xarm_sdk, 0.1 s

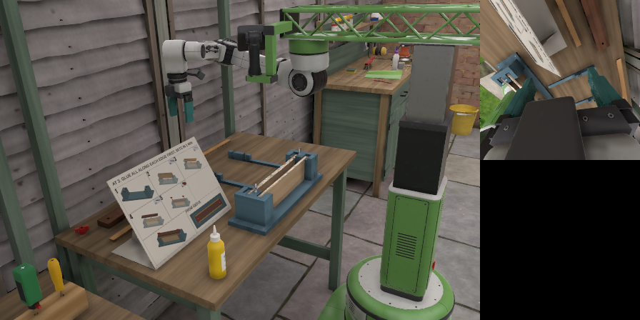R 676 320 355, 0 0 -100, 94 -33 0, 94. Base. Camera -271 1452 800, 49 -78 -39, -86 -51 -4
arm.set_servo_cartesian([676.5, 319.6, 354.7, 179.8, 0.0, 70.8])
arm.set_gripper_position(850)
base.move(0.0, 0.0, 0.0)

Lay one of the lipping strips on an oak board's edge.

arm.set_servo_cartesian([676.2, 319.8, 354.9, 179.8, 0.0, 70.9])
base.move(16.4, -5.3, 0.0)
